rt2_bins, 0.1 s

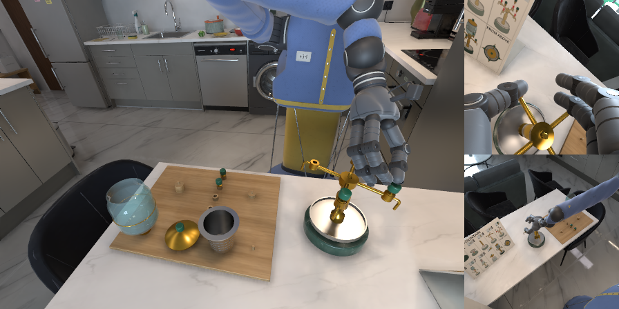R 829 227 1023, 66 31 -68, 66 -68 33, 39, tips 0 -31 177, 15 30 178, -15 30 179. Base. Camera 1258 103 1343, -72 -36 -59, -40 92 -7

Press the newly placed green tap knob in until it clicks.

0 126 121 136 129 127 121 161 128 128 128 128 128 128 128 128 128 128 128 128
